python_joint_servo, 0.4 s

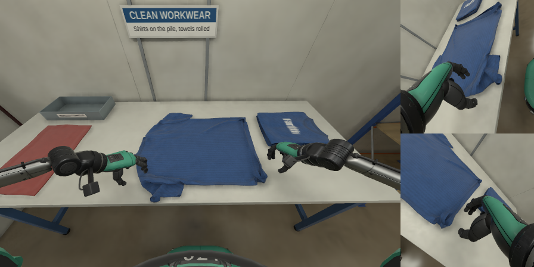R joints -5 78 -16 123 45 -46 36, 412 -302 926, 1 -1 -100, 98 20 1, 47, tips 15 16 124, 24 78 125, 6 78 125, -10 40 66, -21 39 60. L joints 33 88 -60 126 75 -31 -8, 360 248 921, 1 0 -100, -69 72 -1, 64, tips 15 -7 124, 24 -86 126, 7 -86 125, -10 -40 66, -21 -39 59. Torso joints 348. Base. Head 0 43. Camera 98 0 1408, 71 0 -71, 0 -100 0
right.servo_j([-0.085, 1.365, -0.283, 2.155, 0.788, -0.795, 0.628])
right.gripper.move(0.047)
right.move_thumb(0.015, 0.016, 0.124)
right.move_index(0.024, 0.078, 0.125)
right.move_middle(0.006, 0.078, 0.125)
right.move_ring(-0.010, 0.040, 0.066)
right.move_little(-0.021, 0.039, 0.060)
left.servo_j([0.578, 1.530, -1.049, 2.198, 1.307, -0.540, -0.143])
left.gripper.move(0.064)
left.move_thumb(0.015, -0.007, 0.124)
left.move_index(0.024, -0.086, 0.126)
left.move_middle(0.007, -0.086, 0.125)
left.move_ring(-0.010, -0.040, 0.066)
left.move_little(-0.021, -0.039, 0.059)
torso.move(0.348)
base.move(0.000, 0.000, 0.000)
head.move(0.001, 0.752)

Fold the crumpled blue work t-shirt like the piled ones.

right.servo_j([-0.108, 1.315, -0.301, 2.171, 0.686, -0.819, 0.689])
right.gripper.move(0.046)
right.move_ring(-0.010, 0.040, 0.065)
right.move_little(-0.021, 0.038, 0.059)
left.servo_j([0.561, 1.465, -1.066, 2.190, 1.419, -0.582, -0.419])
left.gripper.move(0.065)
left.move_index(0.024, -0.087, 0.126)
head.move(-0.001, 0.751)
